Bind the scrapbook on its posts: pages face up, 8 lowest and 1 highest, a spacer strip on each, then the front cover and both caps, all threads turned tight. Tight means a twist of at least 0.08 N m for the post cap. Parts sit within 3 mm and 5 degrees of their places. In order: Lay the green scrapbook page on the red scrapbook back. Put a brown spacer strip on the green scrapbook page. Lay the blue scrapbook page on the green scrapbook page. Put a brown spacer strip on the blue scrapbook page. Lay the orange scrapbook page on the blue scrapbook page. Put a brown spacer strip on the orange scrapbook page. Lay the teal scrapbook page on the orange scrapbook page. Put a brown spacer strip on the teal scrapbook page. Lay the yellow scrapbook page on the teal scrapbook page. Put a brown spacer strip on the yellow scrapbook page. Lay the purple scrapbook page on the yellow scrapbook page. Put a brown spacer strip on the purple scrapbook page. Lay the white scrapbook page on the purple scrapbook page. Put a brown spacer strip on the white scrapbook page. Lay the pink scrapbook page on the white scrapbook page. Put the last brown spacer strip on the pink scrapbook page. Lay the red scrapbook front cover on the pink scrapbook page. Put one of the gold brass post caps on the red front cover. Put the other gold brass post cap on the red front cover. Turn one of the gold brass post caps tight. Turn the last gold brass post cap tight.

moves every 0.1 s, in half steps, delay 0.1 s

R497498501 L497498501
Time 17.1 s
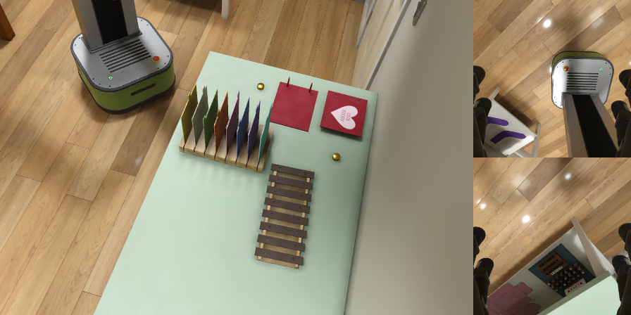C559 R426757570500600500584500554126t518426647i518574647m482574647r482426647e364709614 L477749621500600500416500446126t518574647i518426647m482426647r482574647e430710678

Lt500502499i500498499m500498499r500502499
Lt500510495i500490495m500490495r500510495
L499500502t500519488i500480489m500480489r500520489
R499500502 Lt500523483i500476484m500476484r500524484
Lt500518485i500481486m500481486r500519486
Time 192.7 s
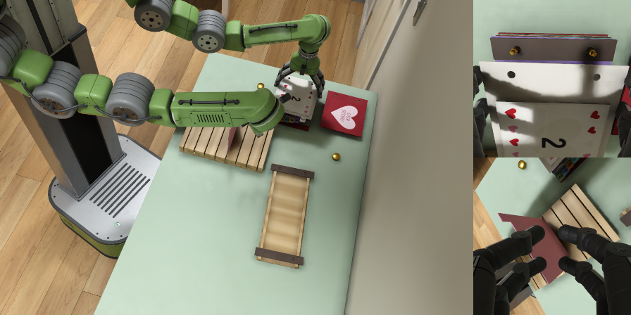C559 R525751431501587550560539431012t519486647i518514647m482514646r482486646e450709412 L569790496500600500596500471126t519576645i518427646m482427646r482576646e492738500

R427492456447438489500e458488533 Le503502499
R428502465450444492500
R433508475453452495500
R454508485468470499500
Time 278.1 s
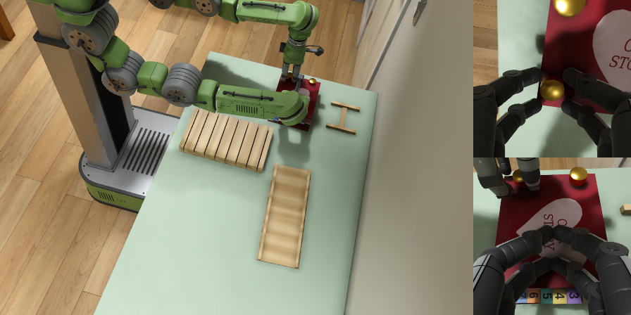C559 R564788478521570568596499471000t519495646i518508646m482505646r482492646e476746454 L561791508500600500486500401020t518518647i518482646m482482647r482518647e493740541

hold
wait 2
R496528500t500502499 L501502498
Rr500504499
Rm500497499 L503502499
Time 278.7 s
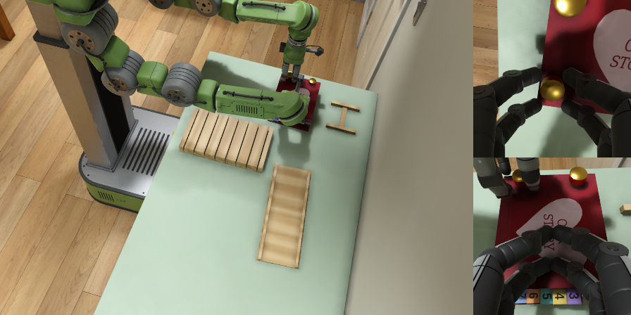C559 R564788478522570568596499471000t519495646i518508646m482505646r482492646e476746454 L561791508500600500486500401020t518518647i518482646m482482647r482518647e493740541

L503502499
L502504501
Ri500497498m500497499
L500504500
hold
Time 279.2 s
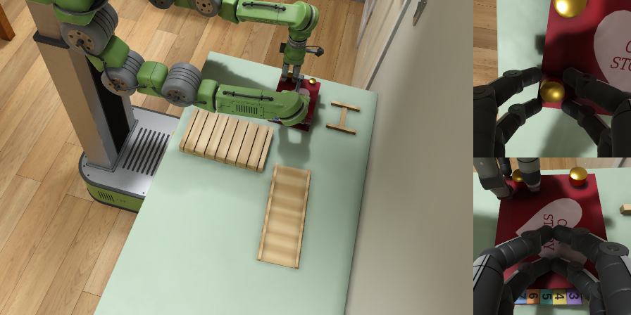C559 R564788478522570568596499471000t519495646i518508646m482505645r482492645e476746454 L561791508500600500486500401020t518518647i518482646m482482647r482518647e493740541

L500506500
hold
L501500498
hold
hold
L500502500
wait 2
Ri500496499 L500498500
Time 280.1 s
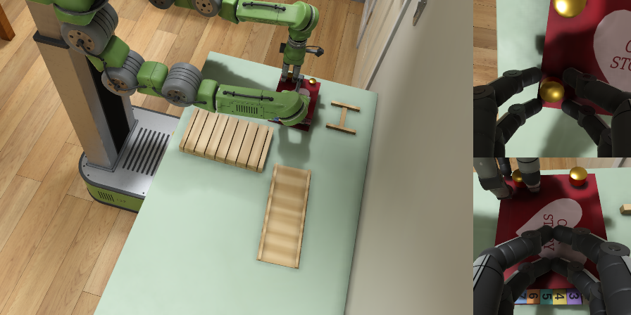C559 R564788478522570568596499471000t519495646i518508646m482505645r482492645e476746454 L561791508500600500486500401020t518518647i518482646m482482647r482518647e493740541

L500496500
hold
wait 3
L503500499
hold
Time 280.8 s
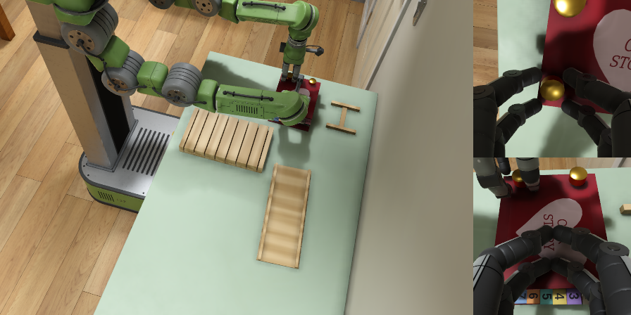C559 R564788478522570568596499471000t519495646i518508646m482505645r482492645e476746454 L561791508500600500486500401020t518518647i518482646m482482647r482518647e493740541

L503502499
hold
hold
hold
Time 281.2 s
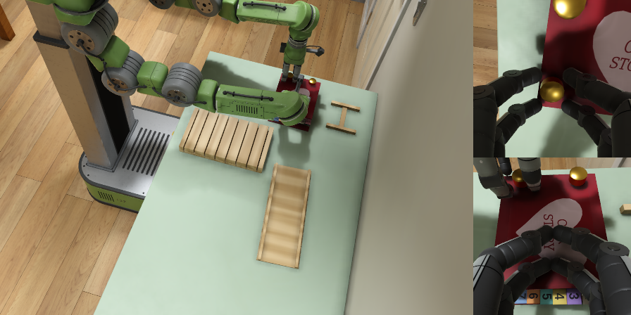C559 R564788478522570568596499471000t519495646i518508646m482505645r482492645e476746454 L562791508500600500486500401020t518518647i518482646m482482647r482518647e493740541

Lt500495500i500505500m500505500r500495500
hold
Lt500495500i500505500m500505500r500495500
Lt500495500i500505500m500506500r500495500
Lt500495500i500505500m500505500r500495500
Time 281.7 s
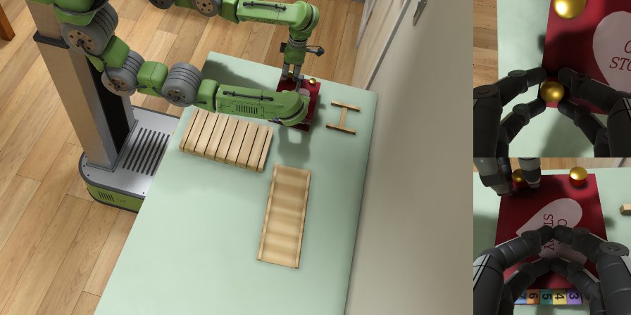C559 R564788478522570568596499471000t519495646i518508646m482505645r482492645e476746454 L562791508500600500486500401009t518512647i518487647m482487647r482513647e493740541

Lt500495500i500505500m500506500r500495500
Lt500499500i500505500m500506500r500495500
Lt500501500i500500499m500505500r500495500
Lt500492496i500510495m500509495r500490495
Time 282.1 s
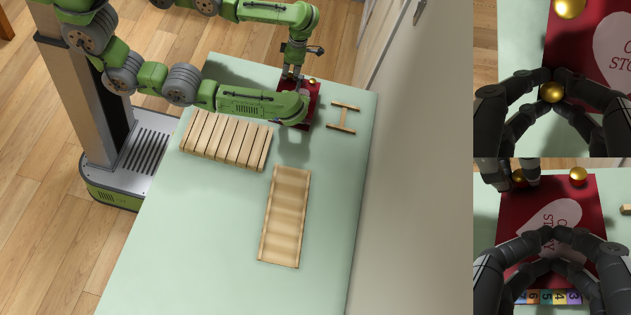C559 R564788478522570568596499471000t519495646i518508646m482505645r482492645e476746454 L562791508500600500486500401002t519509647i518491647m482493647r482508647e493740541

Lt500487494i500517491m500516491r500484491
L501500498500524500500t500487494i500517492m500516491r500484491
L498500499500568500500t500487494i500519491m500519490r500481490
L498500499500598500500t500485492i500522488m500522487r500478487
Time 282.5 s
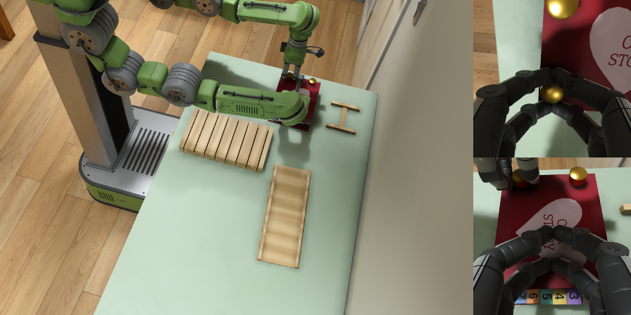C559 R564788478521570568596499471000t519495646i518508646m482505645r482492645e476746454 L562791508500600500472500404000t519505645i518494645m482495646r482506646e493740541

L500500500500606500500t499483491i500525486m500525485r500475485
L500500500500608500500t499481489i500528483m500528482r500472482
L498500499500608500500t499479487i500531480m500531479r500469480
L498500499500608500500t500478486i500533478m500532477r500468478
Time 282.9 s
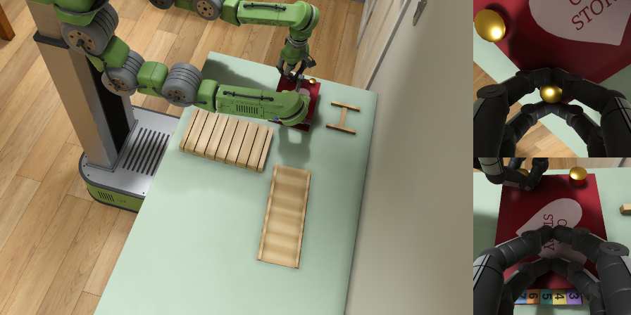C559 R564788478522570568596499471000t519495646i518508646m482505645r482492645e476746454 L562791508500600500412500453000t519504645i518494645m482495646r482505645e494743540

L500500500499608502500
L500500500499608502500m500532478
L501502498500606500500
L501502498500606500500
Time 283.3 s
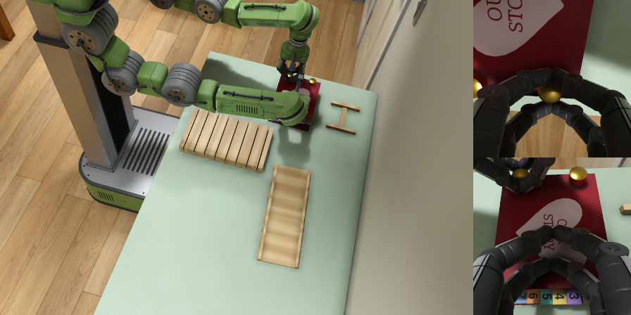C559 R564788478522570568596499471000t519495646i518508646m482505645r482492645e476746454 L562791508500600500405500532000t519504645i518494645m482495645r482505645e495746540

L501500498500606500500
L501500498500608500500e503506499
L501500498500608500500
L499500497500606500500e501504496
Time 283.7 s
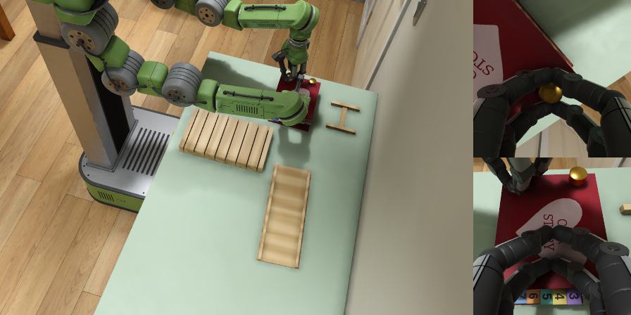C559 R564788478521570568596499471000t519495646i518508646m482505645r482492645e476745454 L562791508500600500458500591000t519504645i518494645m482495645r482505645e495749540

L499500497500606500500e501500498
Re500512500 L499500497500606500500e500494500
L499500497500606500500
L498500499500608500500
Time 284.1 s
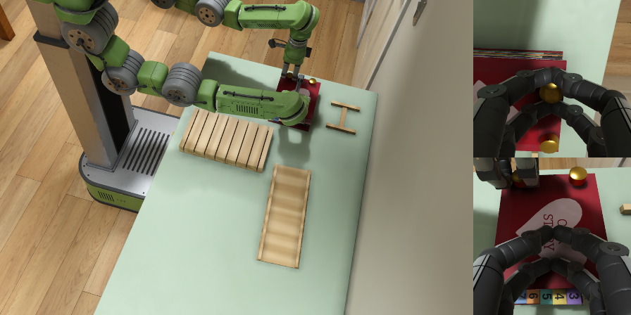C559 R564788478521570568596499471000t519495646i518508646m482505645r482492645e476746454 L562791508500600500536500593000t519504645i518494645m482495645r482505645e495749540

L498500499500608500500
L500502500500606500500
L500502500500606500500
L500500500500608500500
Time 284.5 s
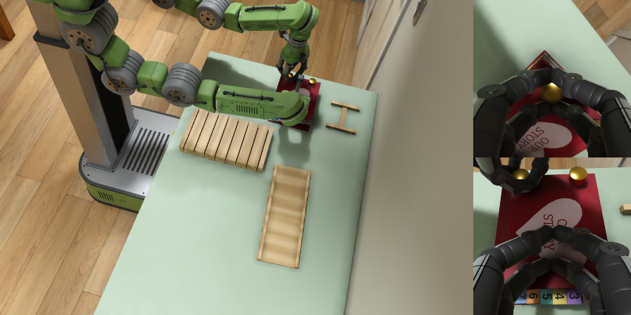C559 R564788478522570568596499471000t519495646i518508646m482505645r482492645e476746454 L562791508500600500592500538000t519504645i518494645m482495645r482505645e496752539

L500500500500608500500
R496528500 L500500500500606500500
L500500500500606500500
L500500500500606500500
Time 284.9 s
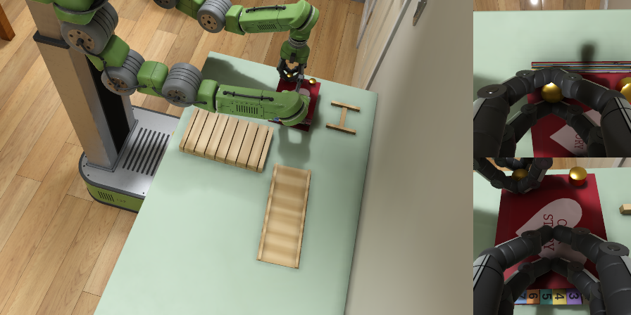C559 R564788478522570568596499471000t519495646i518508646m482505645r482492645e476746454 L562791508500600500591500459000t519504645i518494645m482495645r482505645e497755539

L501500498500606500500
L501502498500584500500t499481488i500529481m500529481r500471481
L501502498500542500500t499492495i500515491m500515491r500485491
Lt499506500i500498499m500497499r500503499
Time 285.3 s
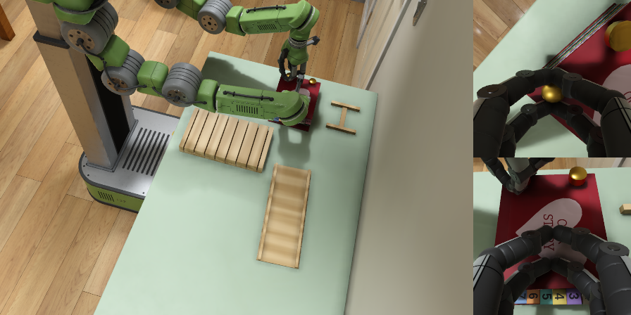C559 R564788478521570568596499471000t519495646i518508646m482505645r482492645e476746454 L562791508500600500546500411000t519504645i518494645m482495645r482505645e497756539

Lt500511501i500491501m500490501r500510501
Lt500509502i500491502
Lt500507502i500492502
L500500500t500502501i500497501r500503501
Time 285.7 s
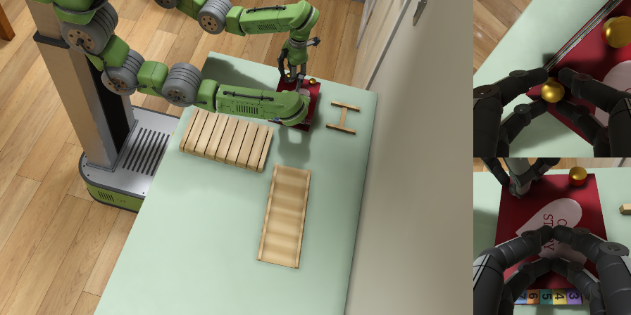C559 R564788478522570568596499471000t519495646i518508646m482505645r482492645e476746454 L562791508500600500545500411011t519514646i518487646m482487646r482513646e497756539

hold
L500500500500474500500
L502500501500430500500
L502502501500400500500
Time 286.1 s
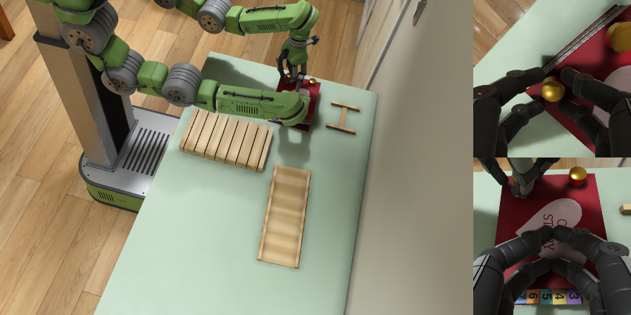C559 R564788478522570568596499471000t519495646i518508646m482505645r482492645e476746454 L562791508500600500558500419014t519515647i518485647m482486646r482515647e497756539

L500502500500390500500
L500502500500390500500
L503500499500390500500
L501500498501390503500
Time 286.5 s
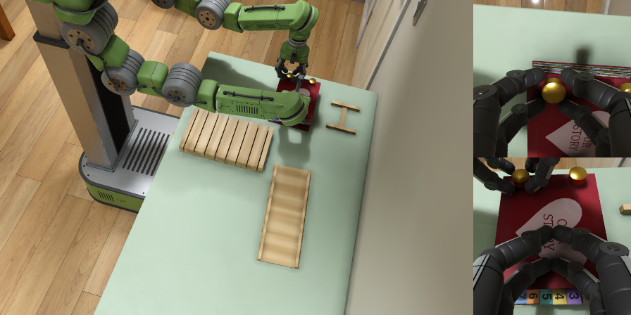C559 R564788478522570568596499471000t519495646i518508646m482505645r482492645e476746454 L562791508500600500599500487014t519515647i518485647m482485646r482515647e496752540

L501500498499390502500
L500500500500390500500
L500502500502390501500
L500502500502390501500
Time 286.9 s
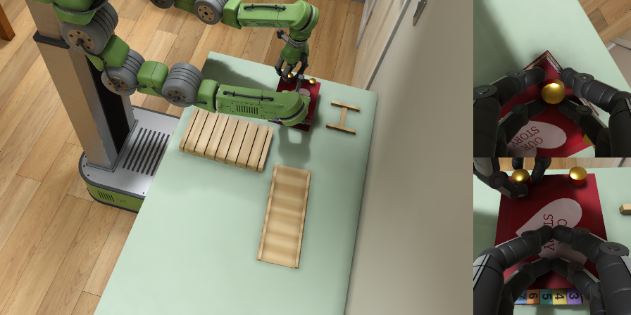C559 R564788478522570568596499471000t519495646i518508646m482505645r482492645e476746454 L562791508500600500576500565014t519515647i518485647m482485646r482515647e495747540

L503500499500390500500
L502500501500390500500
L502500501500390500500
L500500500500390500500
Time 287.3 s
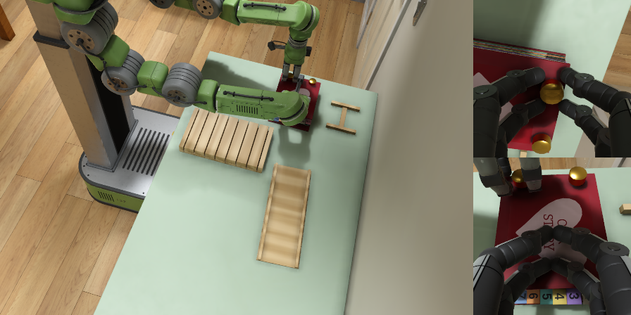C559 R564788478522570568596499471000t519495646i518508646m482505645r482492645e476746454 L562791508500600500503500600014t519515647i518485647m482485646r482515647e494742540

L500500500500390500500e500490500
L500502500500390500500
Ri500497498 L501502498500390500500e502500501
Re499512502 L501500498500390500500e503508499
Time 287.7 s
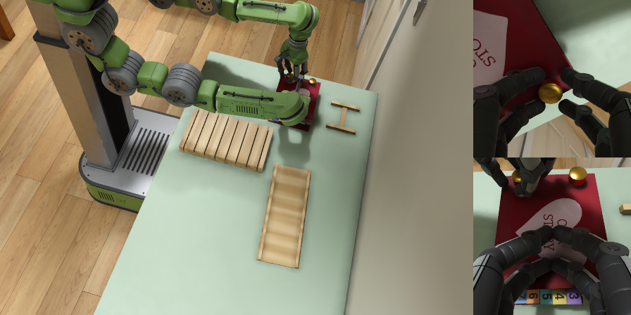C559 R564788478522570568596499471000t519495646i518508646m482505645r482492645e476746454 L562791508500600500428500569014t519515647i518485647m482485646r482515647e493739541

L502500501500390500500e503502499
Ri500497499 L502500501500390500500e502498501
L500502500500390500500e502500501
L500502500499390502500e500500500
